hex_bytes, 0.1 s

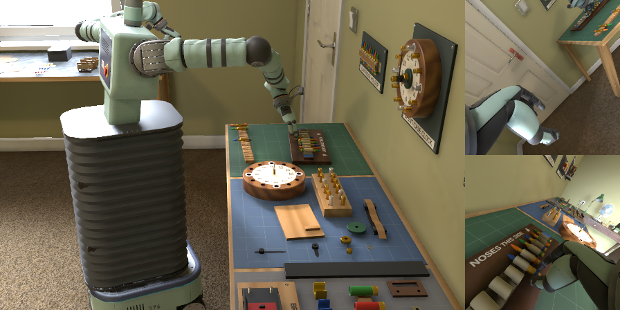R 222 715 1687, 30 96 0, -1 0 -100, 6, tips 13 25 105, 13 51 106, 5 37 57. L -262 551 2265, 0 100 1, -100 0 -3, 26, tips 13 -12 104, 13 -66 105, 5 -36 62. Base. Camera 753, 0 42 91, 100 1 0

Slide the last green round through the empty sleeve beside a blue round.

800800800800800800CF2800800800800800800801801811800800800800800800AB2800800800800800800800800800800800800
